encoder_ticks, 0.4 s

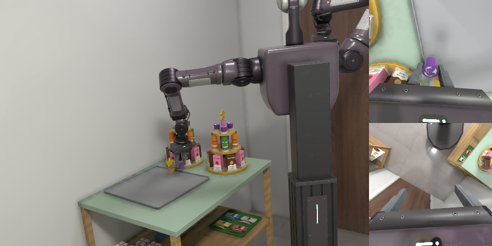R joints -5 144 36 116 -78 58 144, 376 -236 522, 0 0 -100, 0 100 0, 110. L joints 60 92 -100 100 -41 -13 131, 339 531 66, 16 13 -98, -61 79 0, 34. Torso joints 837. Base. Camera -1534 467 730, 97 1 -23, -1 -99 -10
1991,3688,2461,3371,1160,2705,3688,110,2729,3100,905,3180,1586,1896,3539,34,837,0,0,2048

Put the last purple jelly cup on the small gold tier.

1992,3687,2461,3371,1159,2705,3688,110,2763,3144,964,3214,1496,1913,3526,31,837,0,0,2048
